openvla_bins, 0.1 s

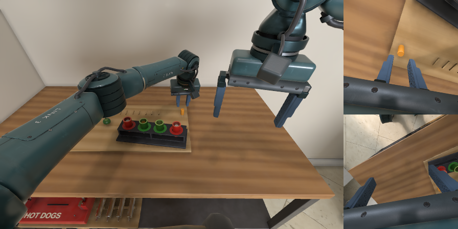R 154 1 321, 0 76 65, -97 -16 19, 110. L 48 -49 690, -3 61 79, -99 6 -8, 30. Base. Camera 482, 0 -76 -65

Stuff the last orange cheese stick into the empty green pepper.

128 128 128 128 128 128 255 129 134 133 128 128 128 70 128 128 128
